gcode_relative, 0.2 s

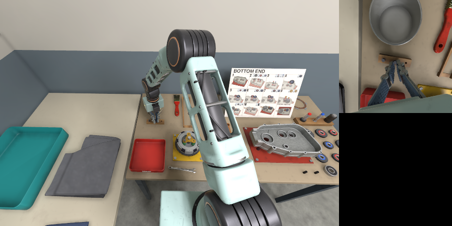R 528 231 39, 0 0 -100, 42 -91 0, 9. Base. Camera -4 137 753, 63 1 -77, 2 -100 0

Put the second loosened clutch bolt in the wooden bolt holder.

G91 G1 X0.0 Y0.0 Z0.0 A0.0 B0.0 C0.0 S23.8
